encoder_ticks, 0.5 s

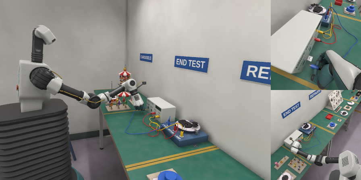R joints 61 -1 58 -24 -97 113, 693 -299 831, 47 18 -87, -28 -90 -34, 2, tips 18 34 106, 19 58 108, 7 45 65, -10 43 58, -22 42 53. Torso joints 225. Base. Camera -52 -1199 1281, 58 78 -25, 81 -59 3
2742,2040,2708,1772,943,3338,2,18,34,106,19,58,108,7,45,65,-10,43,58,-22,42,53,225,0,0,2048

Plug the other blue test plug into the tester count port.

2758,2043,2674,1776,965,3343,0,19,37,105,19,54,107,7,45,64,-10,42,58,-21,42,52,225,0,0,2048
